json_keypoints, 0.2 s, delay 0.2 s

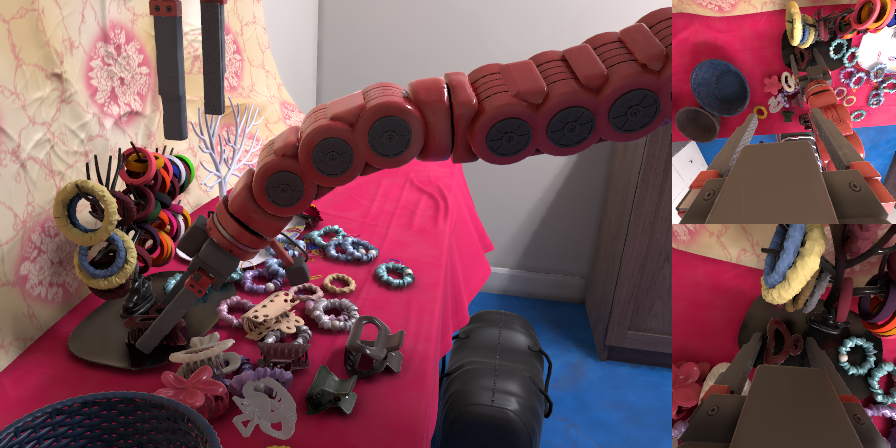R 793 3 21, 61 10 -79, 16 -99 0, 65. L 707 77 286, 0 0 -100, 0 -100 0, 80. Camera 474 652 439, 17 -91 -38, -98 -19 3
{"right": {"points": [719.8, -8.7, 115.2, 786.4, 44.5, 20.8, 799.7, -39.0, 20.9]}, "left": {"points": [707.0, 77.0, 406.2, 706.6, 27.1, 286.1, 706.7, 127.1, 286.2]}}

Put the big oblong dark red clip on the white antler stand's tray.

{"right": {"points": [711.6, -10.5, 128.4, 778.1, 42.8, 34.0, 791.4, -40.8, 34.1]}, "left": {"points": [706.8, 77.0, 406.2, 706.5, 27.1, 286.1, 706.6, 127.1, 286.2]}}
